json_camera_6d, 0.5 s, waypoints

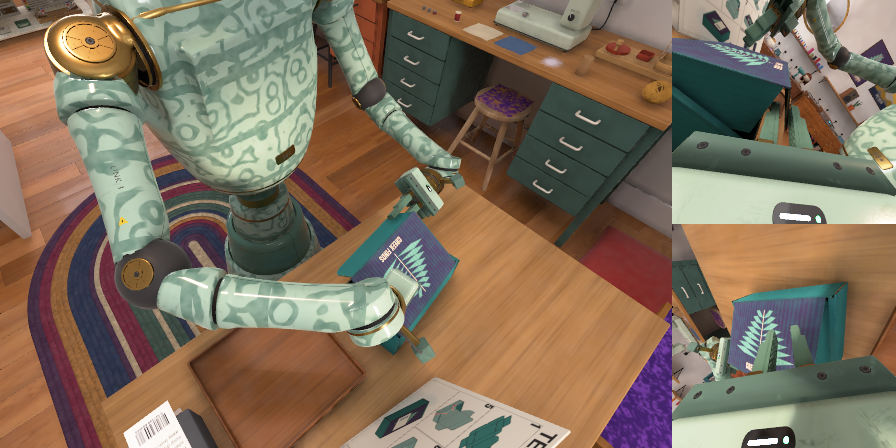R 121 144 665, 37 14 92, -51 86 8, 20. L 135 -12 791, -63 62 -47, -62 -76 -17, 14. Base. Camera 746, 0 -61 -79
{"right": {"position": [0.121, 0.144, 0.665], "rotation": [0.777, 0.496, -0.388, -0.510, 0.857, 0.076], "gripper": 0.020}, "left": {"position": [0.135, -0.012, 0.791], "rotation": [0.463, -0.184, -0.867, -0.623, -0.764, -0.170], "gripper": 0.014}, "base": [0.000, 0.000, 0.000]}

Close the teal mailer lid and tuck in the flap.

{"right": {"position": [0.121, 0.143, 0.664], "rotation": [0.777, 0.496, -0.388, -0.510, 0.857, 0.076], "gripper": 0.020}, "left": {"position": [0.126, -0.035, 0.777], "rotation": [0.735, 0.287, -0.614, -0.248, -0.730, -0.637], "gripper": 0.013}, "base": [0.000, 0.000, 0.000]}
